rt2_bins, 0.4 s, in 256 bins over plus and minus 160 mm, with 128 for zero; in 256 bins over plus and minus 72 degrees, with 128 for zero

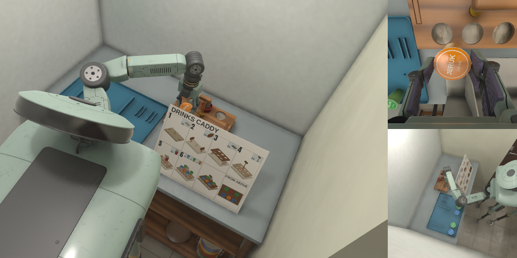R 693 -124 169, 0 1 -100, -19 -98 -1, 58. Base. Camera -225 -311 1219, 61 9 -79, 30 -94 13

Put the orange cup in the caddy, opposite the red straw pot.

0 139 93 115 127 128 129 136 128 128 128
